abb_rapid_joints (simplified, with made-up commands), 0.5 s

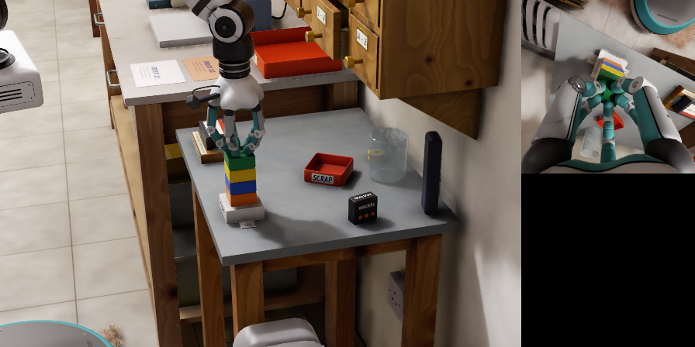R joints 41 36 97 0 47 -91, 483 -368 153, 1 -1 -100, 64 77 0, 24, tips 0 -20 146, 19 -6 146, 12 16 146, -11 16 146, -19 -6 146. Torso joints 724. Base. Camera -78 -1810 872, 35 82 -45, 92 -40 -3
MoveAbsJ [41.0,35.8,97.0,-0.2,46.7,-90.8], v10, fine, tool0;
g_MoveTo 23.7;
Set_thumb [0.0,-19.9,145.7];
Set_index [19.4,-5.8,145.5];
Set_middle [11.6,15.7,145.6];
Set_ring [-11.4,16.5,145.8];
Set_little [-18.7,-6.1,145.9];
Set_torso [724.0];
Set_base [0.0,0.0,0.0];

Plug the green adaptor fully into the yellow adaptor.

MoveAbsJ [41.0,36.8,97.7,0.2,45.3,-91.1], v30, fine, tool0;
g_MoveTo 0.5;
Set_thumb [0.0,-10.4,141.0];
Set_index [5.6,-1.9,138.2];
Set_middle [2.9,4.1,138.2];
Set_ring [-3.3,4.5,137.6];
Set_little [-4.3,-1.9,138.3];
Set_torso [722.3];
Set_base [0.2,-0.1,0.0];
